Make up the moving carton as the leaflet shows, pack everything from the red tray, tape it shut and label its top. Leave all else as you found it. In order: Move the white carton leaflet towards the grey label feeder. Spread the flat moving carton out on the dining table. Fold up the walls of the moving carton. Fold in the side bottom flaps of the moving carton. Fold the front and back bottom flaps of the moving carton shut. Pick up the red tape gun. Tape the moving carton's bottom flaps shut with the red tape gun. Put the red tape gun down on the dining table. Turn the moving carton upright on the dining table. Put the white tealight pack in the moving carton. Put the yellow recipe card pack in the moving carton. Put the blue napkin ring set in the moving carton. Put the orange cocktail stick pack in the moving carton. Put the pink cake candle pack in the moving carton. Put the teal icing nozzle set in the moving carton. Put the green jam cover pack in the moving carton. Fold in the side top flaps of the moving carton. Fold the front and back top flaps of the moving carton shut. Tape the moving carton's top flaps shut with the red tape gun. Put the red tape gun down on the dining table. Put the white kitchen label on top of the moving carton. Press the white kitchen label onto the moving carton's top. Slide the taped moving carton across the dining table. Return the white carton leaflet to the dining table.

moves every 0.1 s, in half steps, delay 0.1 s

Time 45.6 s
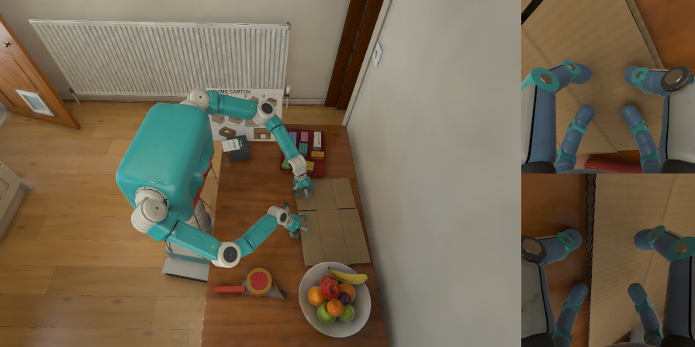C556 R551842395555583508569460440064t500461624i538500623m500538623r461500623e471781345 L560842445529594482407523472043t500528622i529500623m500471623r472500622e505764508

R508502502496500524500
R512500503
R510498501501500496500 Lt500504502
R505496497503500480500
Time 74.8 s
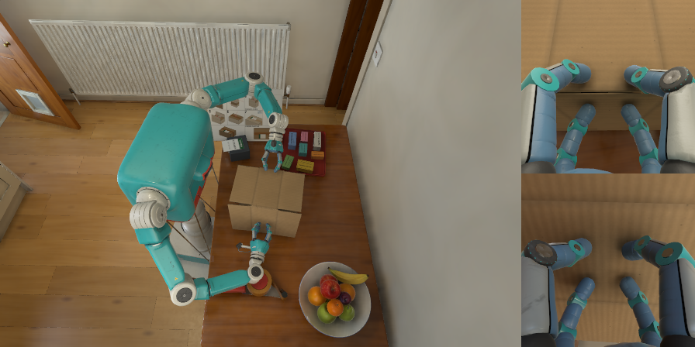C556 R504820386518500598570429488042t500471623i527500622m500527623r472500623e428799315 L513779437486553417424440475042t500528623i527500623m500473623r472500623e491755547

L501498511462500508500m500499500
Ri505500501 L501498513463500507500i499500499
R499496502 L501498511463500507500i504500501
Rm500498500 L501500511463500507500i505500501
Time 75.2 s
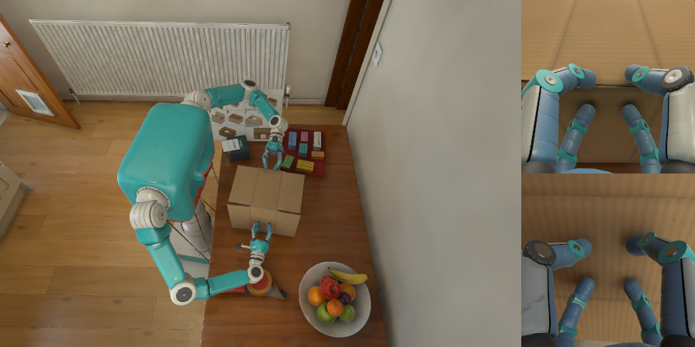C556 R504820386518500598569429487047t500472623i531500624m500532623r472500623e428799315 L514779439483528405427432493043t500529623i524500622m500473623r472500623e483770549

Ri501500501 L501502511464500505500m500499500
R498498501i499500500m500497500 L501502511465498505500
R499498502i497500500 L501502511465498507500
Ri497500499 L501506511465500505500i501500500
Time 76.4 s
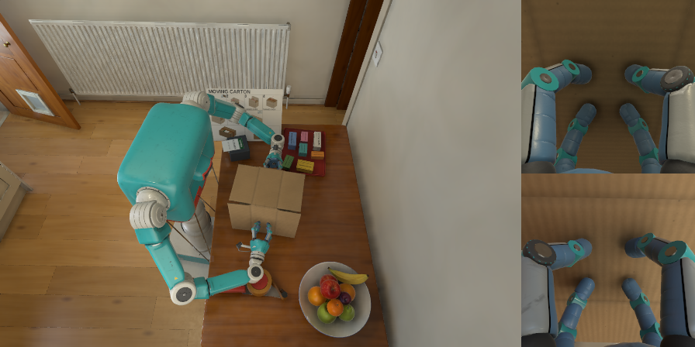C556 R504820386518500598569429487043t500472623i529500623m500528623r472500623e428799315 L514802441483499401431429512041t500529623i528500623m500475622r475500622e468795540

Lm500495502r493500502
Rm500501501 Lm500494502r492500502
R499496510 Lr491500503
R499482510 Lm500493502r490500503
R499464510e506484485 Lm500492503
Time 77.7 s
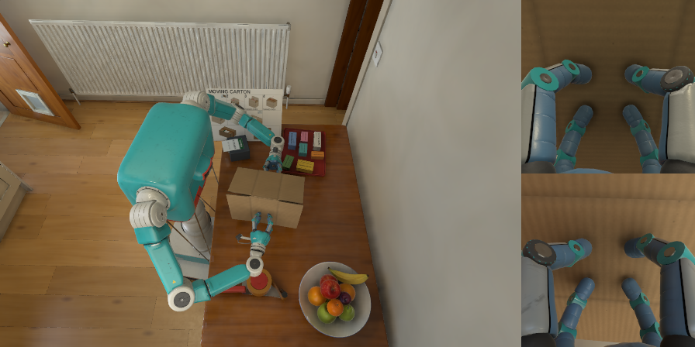C556 R505798389518500598569429487043t500472623i528500623m500528623r472500623e430792308 L514803439483500401431429512048t500529623i528500623m500468624r469500624e468796538

R502438523 L494496476m500498500r495500501
R503448519 L494498478m500501500
R498490501i502500501 L497506497r497500500
R495534482 L502516517m500502500r498500500
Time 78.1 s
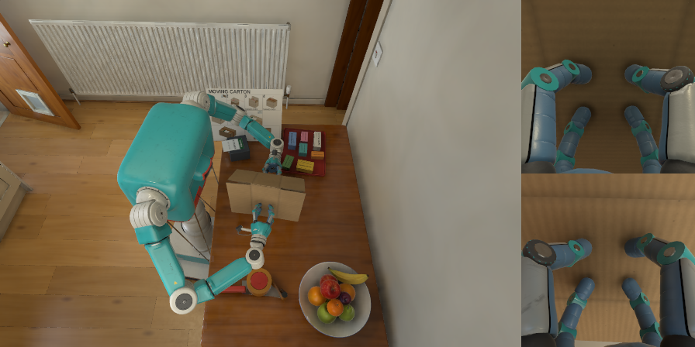C556 R506787393518500598569429487044t500472623i529500623m500529624r472500623e433788305 L513803435483500401431429512049t500529623i528500623m500466624r467500625e469797536

R493554473m500500499r499500500 L505518528m500503499r499500500
R493558473i499500499m500499499 L505518528m500504499r501500500
R495560480e489516511 L502520521r504500499
R496562484 L502520515r505500498
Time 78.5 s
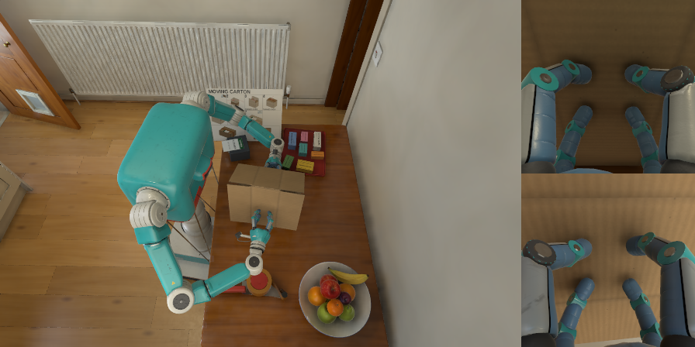C556 R504799387518500598569429487044t500472623i529500624m500529623r471500623e428792307 L514808441483500401431429512046t500529623i528500623m500470624r467500624e466798537

R496562491 L501520511r504500499
R499560498t500499501 L498520506
R501536504 L499512498501500498500
R500510508 L498502491
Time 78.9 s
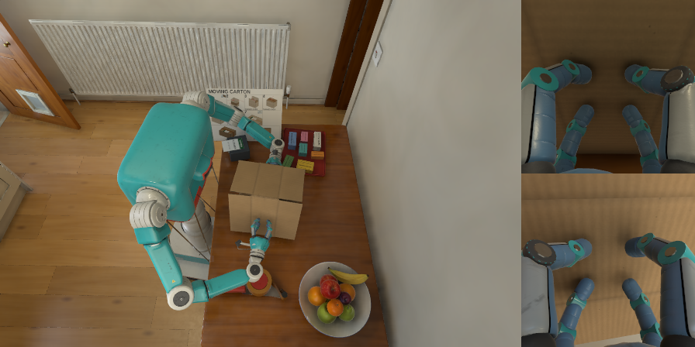C556 R504812385518500598569429487044t500471623i529500623m500529623r471500623e428796312 L514812443483500401431429512045t500529623i528500623m500471623r471500623e466799536

R501500511 L497498487
R502498515 L496498484
Li501500501
Rt500496501
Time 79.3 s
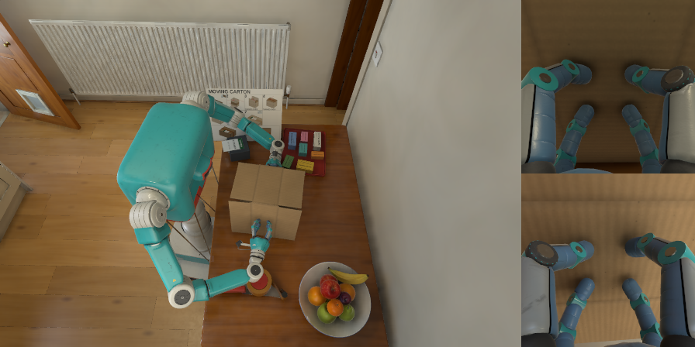C556 R504813386518500598570429488041t500474622i529500623m500529623r472500623e428797312 L514813442483500401430429512044t500529623i528500622m500472623r471500623e466799536

Rt500495501
hold
R499494510501500502500t500494502 L496492493501500502500t500499501
R499474510504498516500t500494502r498500501 L496472493504502516500
R499450510507498529500t500494502 L496452493504502530500i501500501e519474522
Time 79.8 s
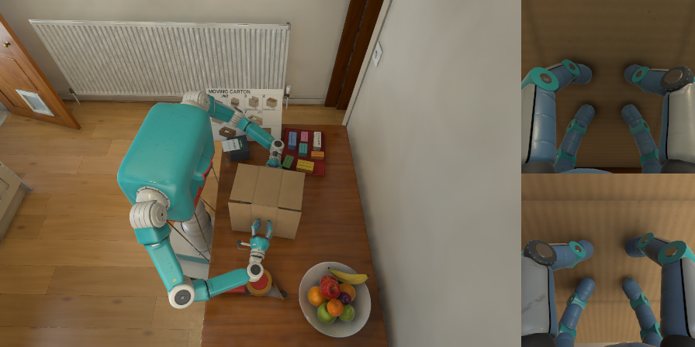C556 R504811386517501599573433488043t500472623i529500623m500529623r472500623e428796311 L514811442483500401434426511044t500529624i529500623m500472623r472500623e466798537

R499442510507500535500 L494444490507502537500e520470524
R499446510508500538500t500495502 L494448490506502539500e518472519
R499452510508500538500i500500501r498500501e505486489 L494454490506502539500
R499458510508500538500m500501501e505490491 L494460490507502537500
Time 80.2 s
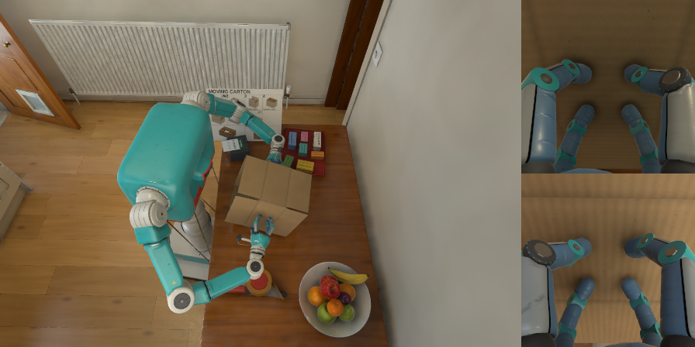C556 R504802386517501599587453485044t500471623i528500623m500528623r472500623e430791307 L515802442483501401454412507044t500528624i529500623m500472623r472500623e469793541

R499464510508500538500t500496501r498500501e504490493 L494466490507500537500m500499501
R499468510508500539500i501500501e503494497 L492470492504500538500t500500499
R499474510506500539500t500497501e502496499 L492474490504502538500
R497480510507500537500e502500501 L494480490506502539500
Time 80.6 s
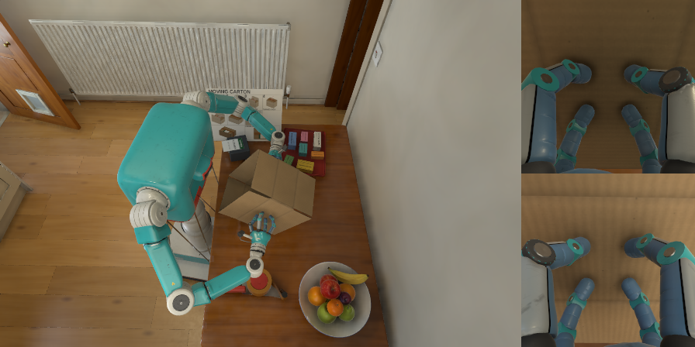C556 R504796386517501599597484484045t500470624i528500623m500528623r472500623e430788304 L515795442484501401484401502044t500528623i529500623m500471623r472500623e473786545

R499486510508500538500e501504504 L494486490506502539500
R499492510508500539500m500502501 L492492490504502538500r499500501
R499498510507500537500t500498501 L492498490504502538500
R499504510507500537500t500498500e500510508 L494502490504502538500
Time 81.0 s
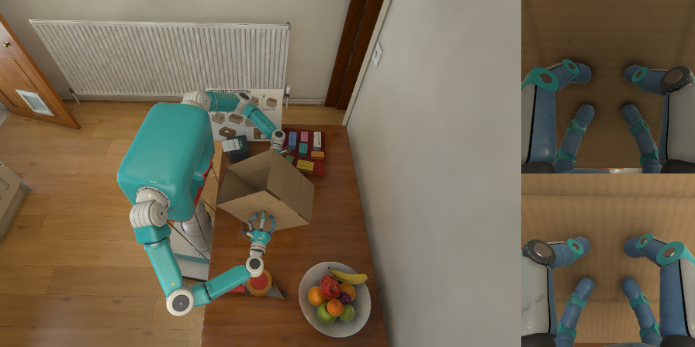C556 R504794386517501599598509483045t500470624i528500623m500528623r472500623e430788304 L515795442484501401509400498044t500528623i529500623m500471623r472500623e474784546

R499510510508502539500i502500500 L494508490506502539500
R499516512508502539500t500499500r498500501 L494514490506502539500
R499520510507500537500 L492520490504502538500
R499524510507500537500e500518516 L492526490505502536500
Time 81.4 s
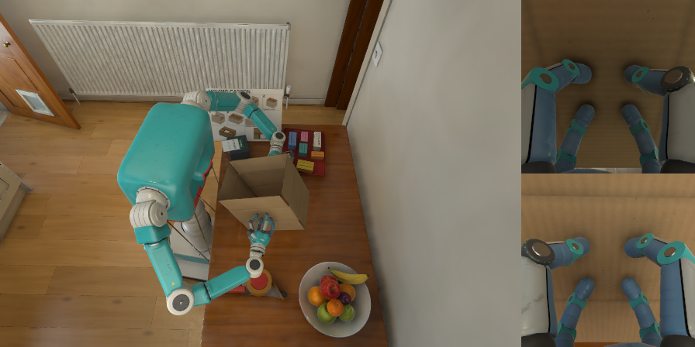C556 R505798386517501598591537484045t500470623i528500623m500528623r471500623e430789305 L515798442484501401537407493044t500528623i529500623m500471623r472500623e476782547

R499528510507500535500i502500501 L494528490505502535500r498500500
R497528512506500531500t500500501m500503501r497500501 L494528490504502532500
R499528510505500526500m500503500 L494526490503502528500
R499528510506500524500e501518519 L495526488502502523500
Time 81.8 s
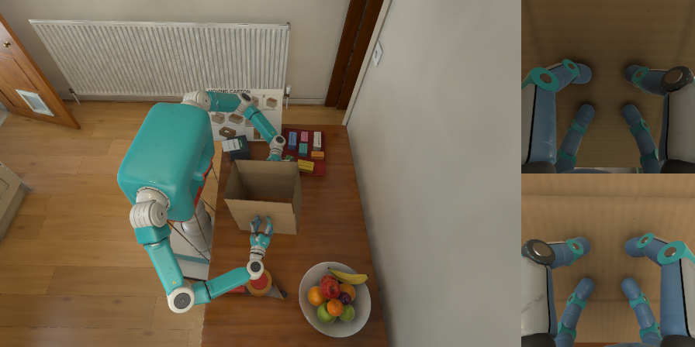C556 R505806386517501599578561486045t500470624i529500623m500528623r471500623e430792307 L515806442483501401560421489044t500528623i529500623m500471623r471500623e476784545

R499528510504500522500e498524522 L495526488501502521500
R497526512504500518500t500501500 L494522490502500517500
R499514512501500511500m500502501 L494510490499500510500m500498501r499500501
R499502510
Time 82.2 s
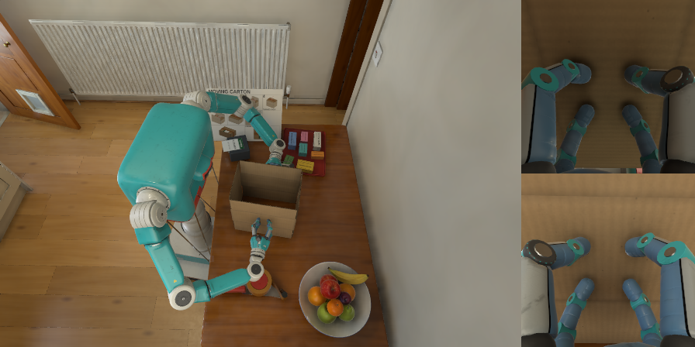C556 R504812386517500599570570488046t500470624i529500623m500530623r471500623e429795310 L515812442484501401569429487044t500528623i529500623m500472623r471500623e476785543

Rm500500501 L493494488
hold
R498496508t500501499 L494494492i500500501
R496492493t500502499i501500500m500499500 L499488512
R493486473 L503484536
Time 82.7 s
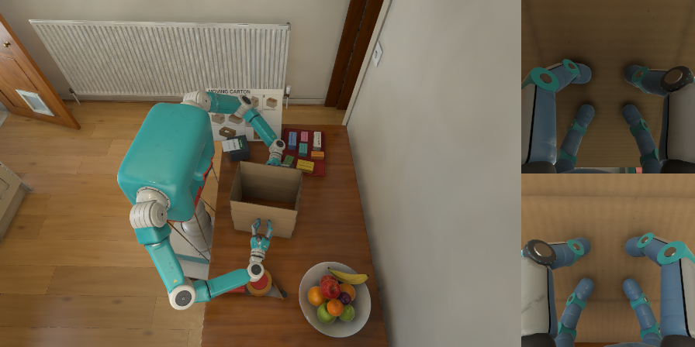C556 R504812386517501599570571488045t500471623i529500623m500530624r471500623e429795310 L514812442483501401569429488044t500528623i529500623m500471623r471500624e476786543

R491484458t500500501i499500500r501500500 L508484554i499500500m500500499r500500499
R491486458t500499500 L508484554m500501499r501500499
R495490474r502500499 L504490532i500500499
L501494511
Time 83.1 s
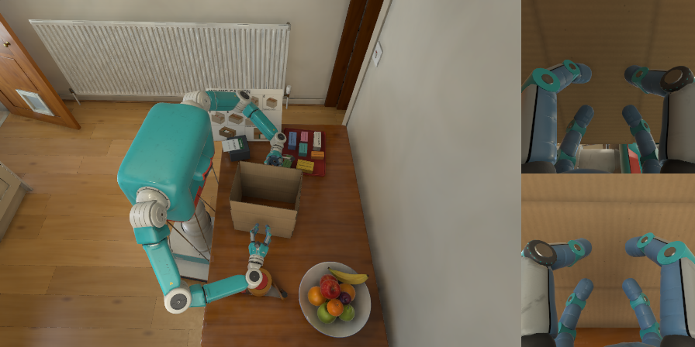C556 R503809378517501599570571487045t500471623i529500623m500529624r470500624e426793307 L516809452483500401570429488044t500528623i529500624m500471623r471500623e474783548

hold
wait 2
Lt500507502i509500502m500494502r490500503
Lt500521504i532500503m500480504r469500503
Lt500532503i554500494m500466502r446500493
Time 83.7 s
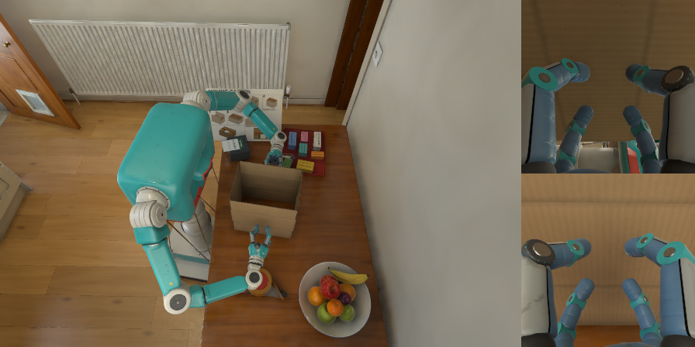C556 R503809378517501599570571488045t500471623i529500623m500529624r471500623e426792306 L516808453483500401570429488060t500537625i540500626m500464625r460500626e474782549

Lt500535498i551500488m500464498r450500487
Lm500474496r467500487
R498498499 Lt500513497i515500491r484500491
Li508500494m500495498r490500493
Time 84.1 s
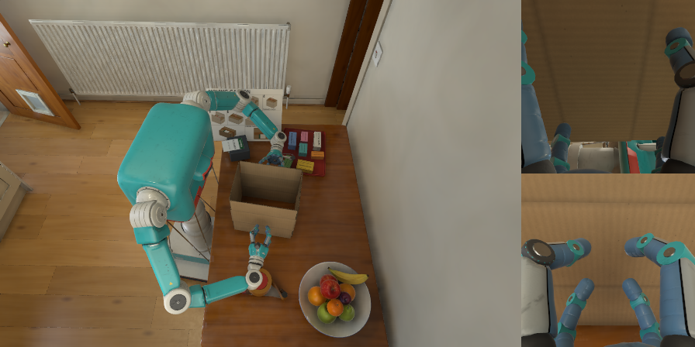C556 R503809378517501599570571488045t500471623i529500623m500529624r471500623e426792306 L516808453483500401570429488126t500570624i588500616m500430624r412500615e474782549

Li506500495r493500494
R498492499 L499490502t500495500i505500495m500504500
R499466498491500502500 L502454509t500487500m500512500
R497436495482498505500 L505416514502502499500m500512500e510446532
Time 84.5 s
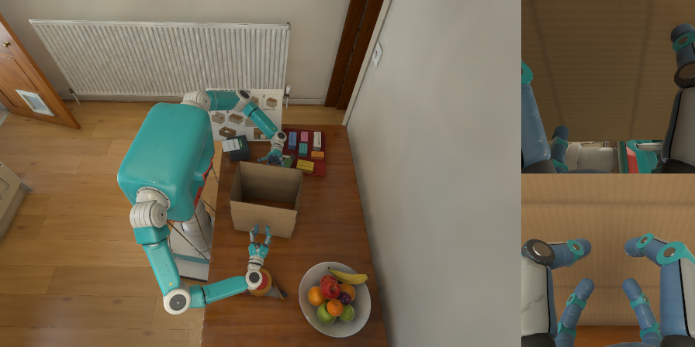C556 R503806377517503599569571486045t500471623i529500623m500529624r471500623e426790304 L517805453483500401570429488121t500567624i593500611m500433624r406500610e474780550

R495422495476498506500 L505408512515506490500t500491499m500511499r498500498
R495422496475498508500 L506416510526508480500t500494499m500511499
R494422498473498507500 L507420506531510477500t500495500m500511500
R492422500471496507500e525404461 L510422503533510476500t500495500m500512500
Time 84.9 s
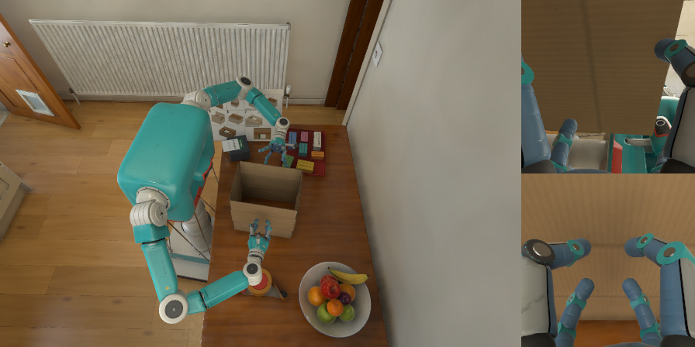C556 R502790377515523596566571473045t500471623i529500623m500529624r471500623e429774294 L518786456479519404560425472095t500556623i593500612m500448623r406500611e479761557

R489422503471496509500 L515426500534510474500t500493500m500513500
R485422508471498509500 L516426494534512474500t500492500m500512500
R479428517471498509500 L520428487534512474500t500492500m500512500
R473434524471496509500 L524432482534510474500t500492500m500512500
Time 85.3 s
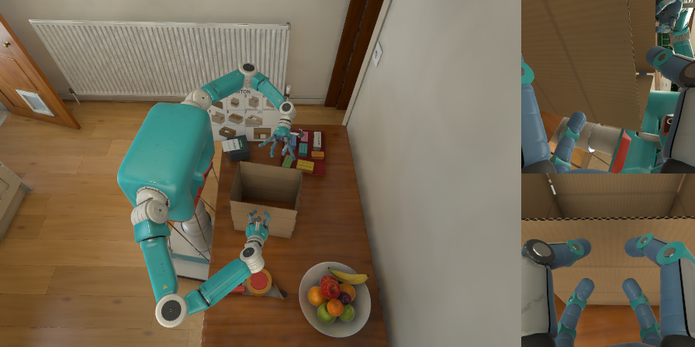C556 R499775378511545589562567459045t500471623i529500623m500529624r471500623e435753289 L522771454478546414542425449073t500547623i593500612m500462623r406500611e487742554

R464442532471496509500 L529440471534510474500t500492500m500511500
R460450539471498509500 L532450457534510474500t500489500m500505500
R457460544471498509500 L534464445534510474500t500488500m500504500
R453470549471496509500 L533478439534512474500t500491500m500501500
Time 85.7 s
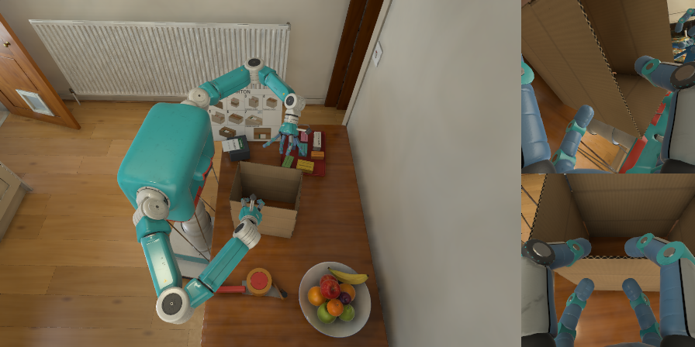C556 R492766385506562579559561447045t500471623i529500623m500529624r471500623e440741289 L529762448483568428526433430053t500537623i593500612m500471623r406500611e494732546

R450480553471496509500 L532490436533510476500t500492498i503500498m500515496r498500498
R450486555471498509500 L530498434534510474500t500497500i504500497m500501500r497500497
R449492557471498509500 L529502433534510474500t500492498i503500498m500509497r498500498
R449496557471498509500 L527504433534510474500t500499501i502500498m500494502r497500497
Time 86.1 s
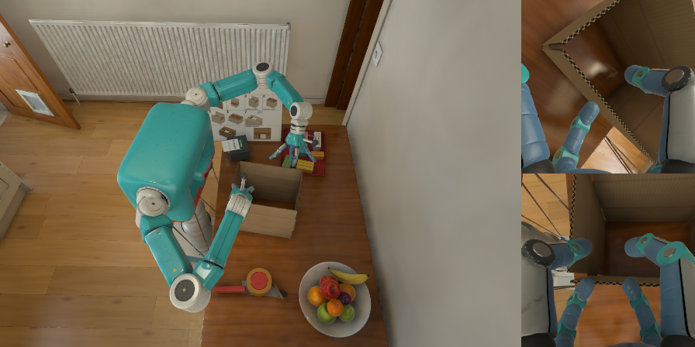C556 R480763398499579561556551435045t500471623i529500623m500529624r471500623e455728299 L537761432494588452506453412036t500527622i595500609m500478622r407500611e506721520

R449498557471498507500 L529506433534510474500i501500499
R447498558473498507500 L529504431534510474500
R447498558473498509500 L527504433532510473500
R449498557471498509500 L527506433532512473500m500499500
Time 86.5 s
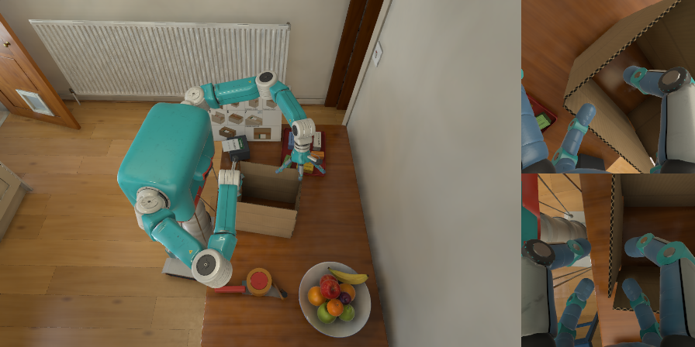C556 R469763410493590542555539426045t500471623i529500623m500529624r471500623e470718316 L545763418508597476492477403041t500527623i596500609m500473623r407500612e508715495

R449498557471498509500 L529506433534512474500
R450498553473498507500 L526504436532510473500
R468498533484498506500 L513502460519506482500
hold
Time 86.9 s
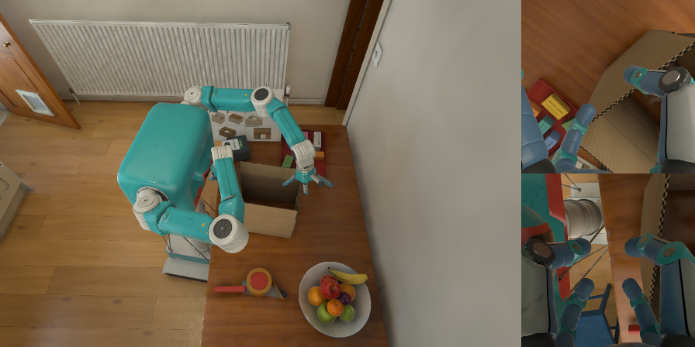C556 R460763419487596524554528421045t500471623i529500623m500529624r471500623e478710336 L550764406523597496483500401042t500527623i596500608m500473623r407500612e503714471

R498498501500500500500
hold
L498496499
hold
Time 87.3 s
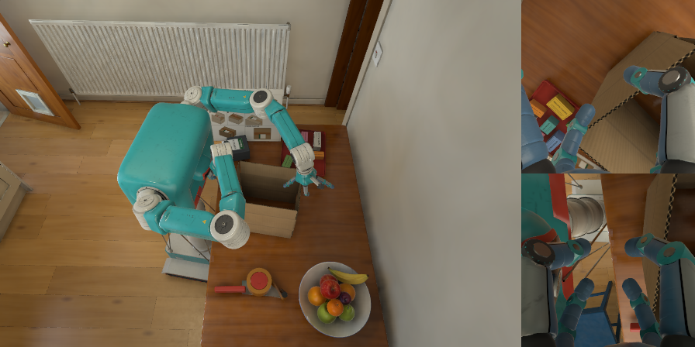C556 R460763420487596524554528421045t500471623i529500623m500529624r471500623e478710336 L550764406524597496483501401042t500527623i596500608m500473623r407500612e503714471

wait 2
R500498500 L500498500 B499500500
R506496500 L506498500 B496500500
R511496499 L511496497 B494500500
R511498499 L511496497 B493500500
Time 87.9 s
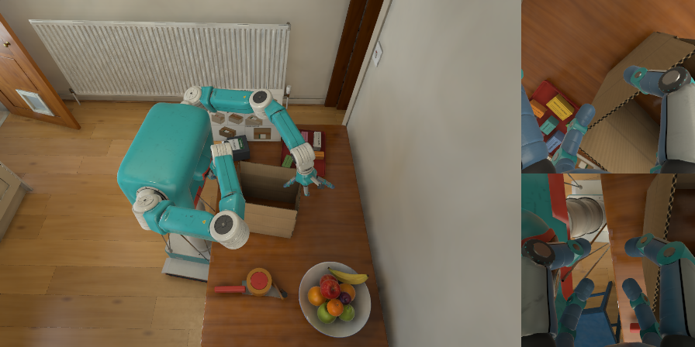C556 R460763420487596524554528421045t500471623i529500623m500529624r471500623e477710335 L551764406524597496483500401042t500527623i596500608m500473623r407500612e501715470

R511498499 L509498498 B493500500
hold
R500498500 L500496500
hold
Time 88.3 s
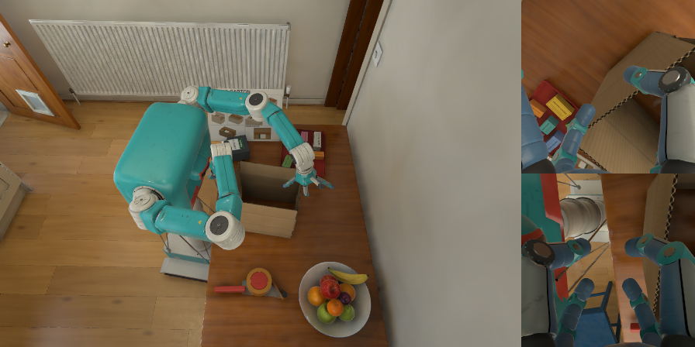C556 R460763420487596524554528421045t500471623i529500623m500529624r471500623e475711335 L550764406524597496483500401042t500527623i596500608m500473623r407500612e499715469

hold
hold
hold
hold
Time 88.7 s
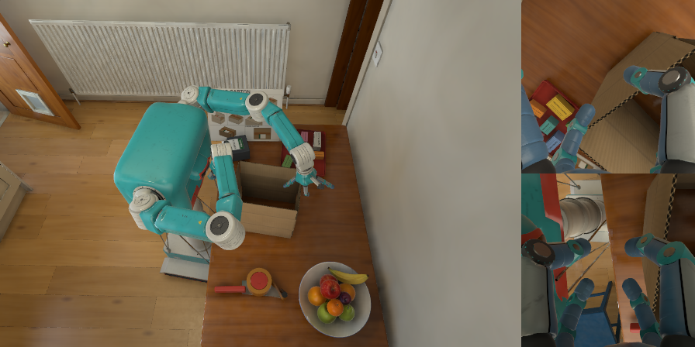C556 R460763420487596524554528421045t500471623i529500623m500529624r471500623e475711335 L550764406524597496483500401042t500527623i596500608m500473623r407500612e499715469

R500526500 L499522502
R502552501 L499544502
R506558500 L495552503
R513552499 L489546503
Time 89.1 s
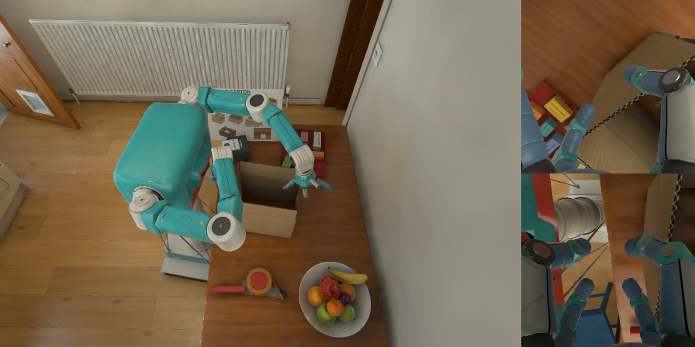C556 R461771420487596524554528421045t500471623i529500623m500529624r471500623e477716335 L551771406524597497483501401042t500527623i596500608m500473623r407500612e501719470

R521536498 L478532506
R533518494501500498500 L467516508499500502500
R539504492500500494500 L458506509500500506500
R544500489497500487500 L449506511501500511500
